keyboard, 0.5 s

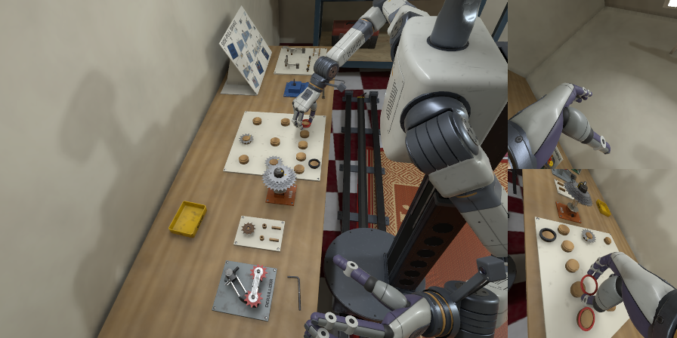R 130 824 980, -2 100 -1, -81 -3 -59, 39, tips 15 19 125, 24 73 125, 6 73 125, -10 41 62, -22 40 56. L 66 442 167, -86 -14 49, 42 35 84, 96, tips 15 12 123, 21 -106 124, 4 -106 125, -13 -107 122, -28 -104 102. Base. Camera 890, -7 74 67, 100 9 0

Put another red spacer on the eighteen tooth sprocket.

R> a14 r83 s37 x15
